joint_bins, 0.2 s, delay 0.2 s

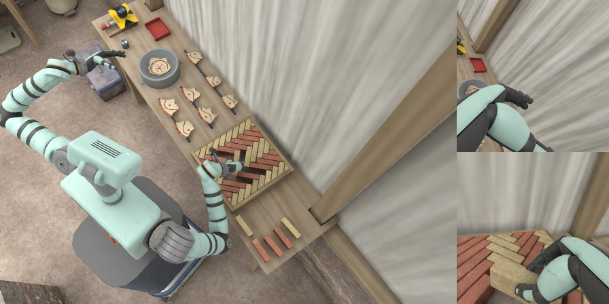R joints 24 19 -33 121 27 -125 149, 476 -140 924, 49 30 -82, 52 -85 0, 12, tips 13 22 105, 14 54 106, 6 38 53. L joints -36 86 77 130 113 -56 136, 378 334 1322, 56 -82 -10, -74 -55 38, 81, tips 13 10 103, 18 -89 104, 3 -89 105. Torso joints 280. Base. Camera 20 -487 2343, 30 26 -92, 65 -76 0

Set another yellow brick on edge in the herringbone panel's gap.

128 128 128 128 128 128 128 0 128 128 128 128 128 128 128 128 128 128 128 128 128 128 128 127 255 128 128 128 128 128 128 128 128 128 128 128 128 128
